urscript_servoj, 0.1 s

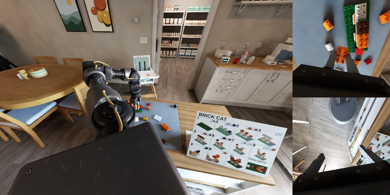R joints 126 22 -93 133 -74 32 -156, 364 -130 370, 0 0 -100, 0 100 0, 110. L joints 83 103 -101 103 -72 -2 48, 237 659 113, 0 -1 -100, 67 74 0, 31. Torso joints 804. Base. Head 67 39. Camera 83 79 691, 30 72 -63, 92 -39 0
servoj([2.2021, 0.3886, -1.6182, 2.3128, -1.2928, 0.5558, -2.7227]) # right
rq_move(0) # right
servoj([1.4503, 1.7962, -1.7612, 1.8061, -1.2619, -0.0380, 0.8392]) # left
rq_move(184) # left
set_torso([0.804])
set_base([0.000, 0.000, 0.0000])
set_head([1.1712, 0.6790])

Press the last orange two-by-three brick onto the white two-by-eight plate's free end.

servoj([2.2027, 0.3890, -1.6180, 2.3123, -1.2931, 0.5570, -2.7236]) # right
servoj([1.4154, 1.8418, -1.7372, 1.7013, -1.2544, -0.0013, 0.8599]) # left
rq_move(255) # left
set_torso([0.803])
set_base([0.000, 0.000, -0.0001])
